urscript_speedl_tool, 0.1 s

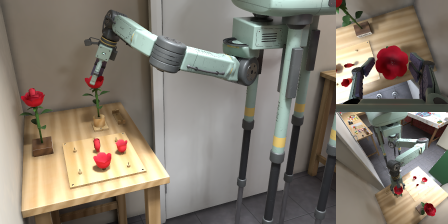R -301 420 1282, -42 91 -2, -4 0 100, 86. Base. Camera 635, -1 41 91, 100 1 0

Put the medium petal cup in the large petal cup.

speedl(in_tool([0.029, 0.000, -0.064, 0.00, 0.00, 0.00]), a=5)
rq_move(73)
set_base([0.000, 0.000, 0.00])
